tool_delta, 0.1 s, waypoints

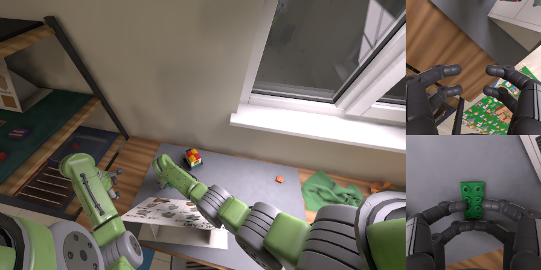R -198 867 338, -9 99 10, -72 0 -69, 21, tips 18 -17 130, 18 20 131, -18 6 129, -18 -5 129. L -407 705 228, 0 100 0, 46 0 -89, 34, tips 19 25 130, 18 -25 131, -18 -25 130, -18 24 130. Base. Camera 885, 0 79 61, 100 0 0

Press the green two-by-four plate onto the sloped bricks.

R500500499500500500482t500507497i500487494m500492495r500508495 L500500500500500501500t500500500i500499500m500500500r500500500 B500500500
